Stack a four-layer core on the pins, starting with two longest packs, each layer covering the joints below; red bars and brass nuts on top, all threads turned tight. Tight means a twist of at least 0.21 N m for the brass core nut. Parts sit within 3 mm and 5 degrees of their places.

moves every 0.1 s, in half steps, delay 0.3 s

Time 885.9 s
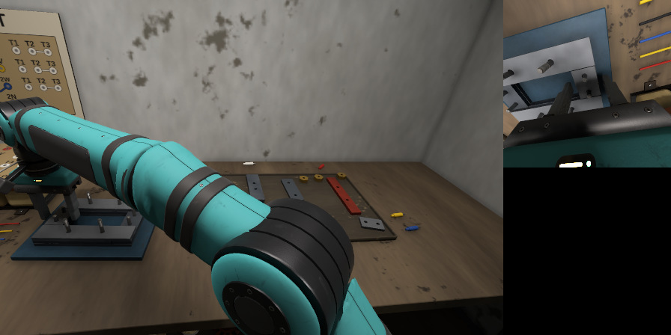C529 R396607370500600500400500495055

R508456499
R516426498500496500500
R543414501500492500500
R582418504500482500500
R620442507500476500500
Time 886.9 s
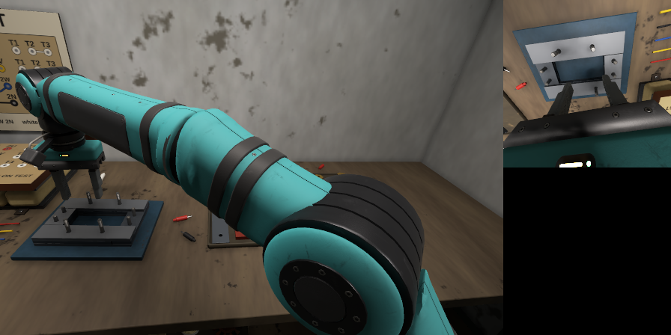C529 R414592371500600500402500482055

R659502510502468499500
R657502511502468499500
R657502511499468498500
R657502511499468498500
R659502510499468498500
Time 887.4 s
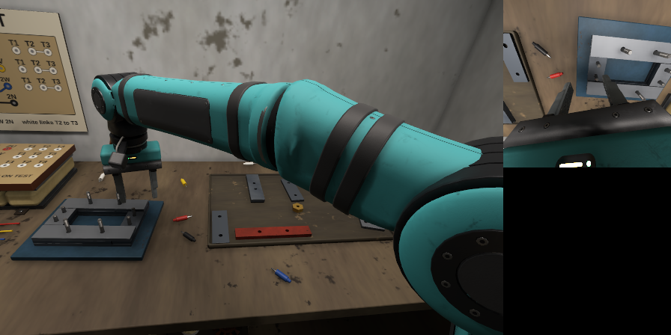C529 R444593374499600500408499461055

R659502510500470500500
R657502509500470500500
R657502509500470500500
R657502511502468499500
R657502511501468497500
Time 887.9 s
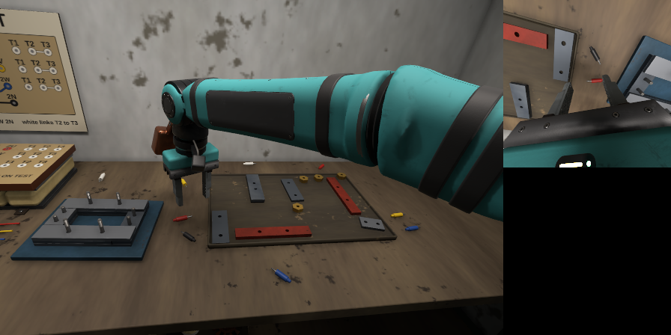C529 R475594377499600500418499443055

R659502510501468497500
R657502511499468498500
R657502511500468500500
R657504511500468500500
R657504511500470500500
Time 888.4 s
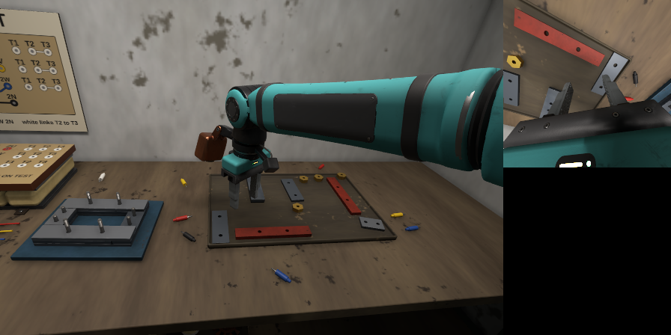C529 R505595379499600500432500427055

R659502510501470497500
R659502510501470497500
R659502510501468497500
R657502511499468498500
R657504511499468498500
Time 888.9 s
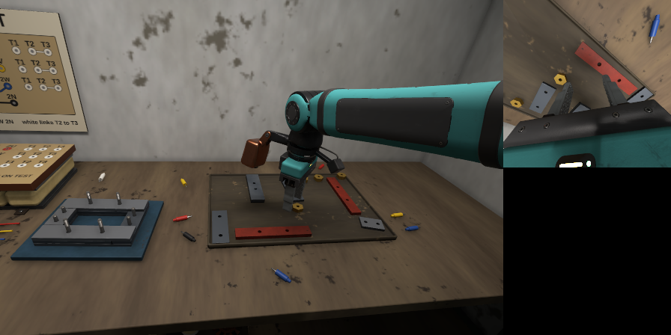C529 R535596382499600500449499414055

R657504511499470498500
R657508511502470499500
R646518510500472500500
R631532510499474498500
R600540506499480498500
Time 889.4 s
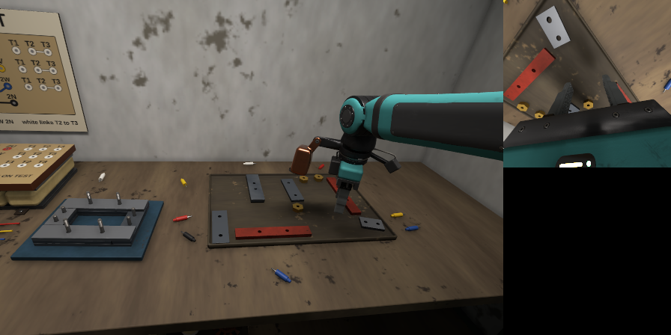C529 R566597384499600500469499405055

R563540505
R532530501501494497500
hold
hold
hold
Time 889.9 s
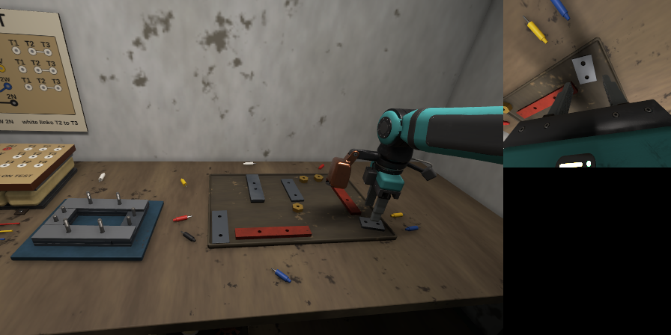C529 R587604386499600500483499401055

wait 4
R499500498
hold
hold
R502504499
R506512498
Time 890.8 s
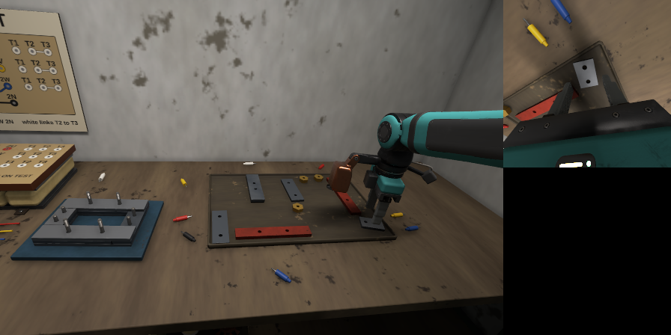C529 R588606386500600500483500401055

R508528497
R509538497
R508538497
R504530499
hold
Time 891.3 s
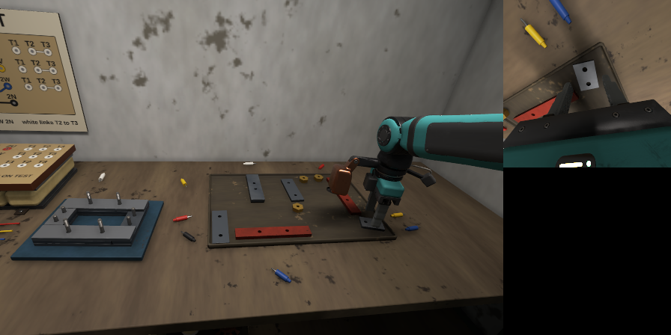C529 R588608386500600500483500401055

hold
hold
R501498497501500502460
R501498497501500502460
R501498497500500500460
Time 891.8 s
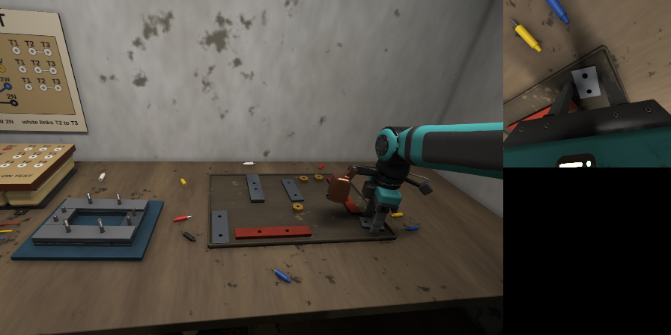C529 R589613386500600500483500401055

R499498498500500500490
R499496498500500500490
R499488498500500500490
R499472498
R497442499
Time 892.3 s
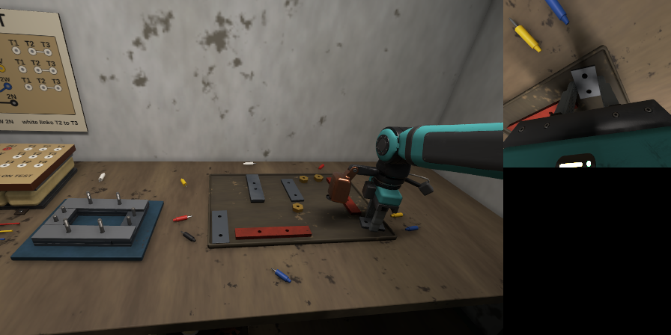C529 R589613386500600500483500401039

R490414497500502500500
R468394495500508500500
R440390492500516500500
R405410490500524500500
R378436487500530500500
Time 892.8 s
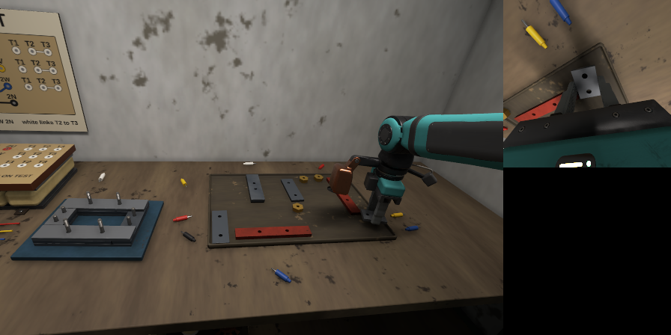C529 R588605386500600500483500401039

R361466487501534502500
R354484485501536502500
R350492485501538502500
R349496483501538502500
R349498483501538502500
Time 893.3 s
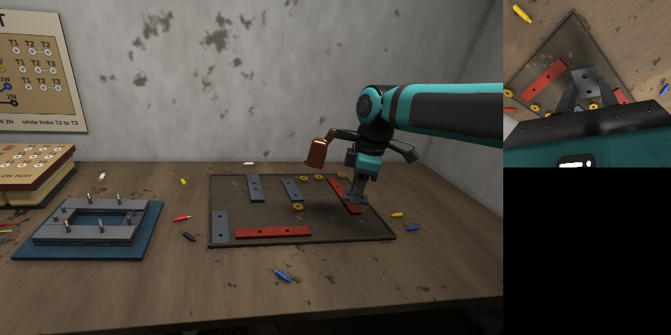C529 R568591384500600500466500406039

R350498485501538502500
R350498485501538502500
R350498485501538502500
R350498485501538502500
R350500485501538502500
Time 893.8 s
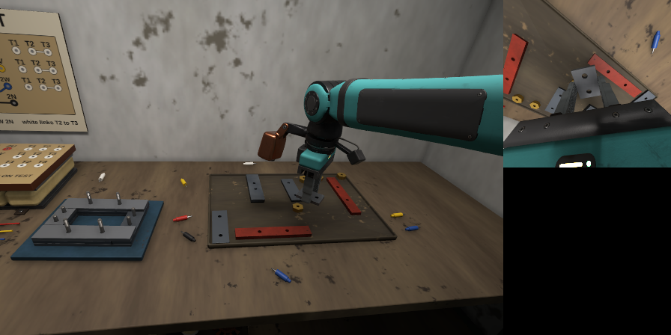C529 R539591382500600500443500418039

R350498485501538502500
R350498485501538502500
R350498485501538502500
R350498485501538502500
R350498485500538500500
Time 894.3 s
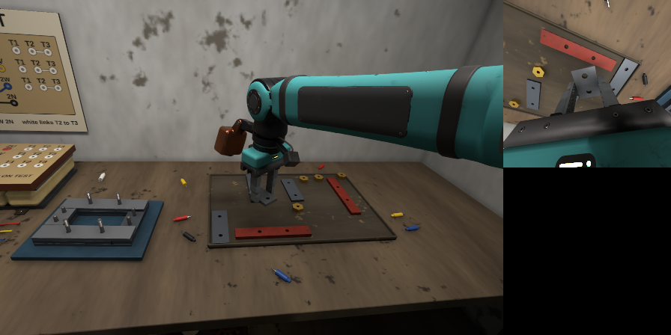C529 R510591379500600500424500435039

R350496485500538500500
R350498485500538500500
R351498484501538502500
R351496482501538502500
R351496482501538502500
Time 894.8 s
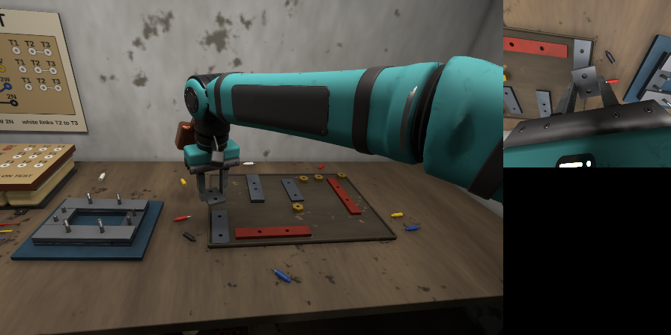C529 R480591376501600500410501456039

R351498484499538503500
R354506485499536503500
R376524488501532502500
R404542488500524500500
R442546492500516500500
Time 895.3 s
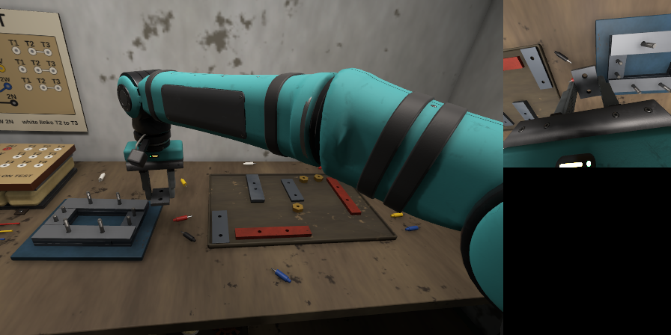C529 R451591373500600500402500481039

R470540494
R490524497
hold
hold
hold
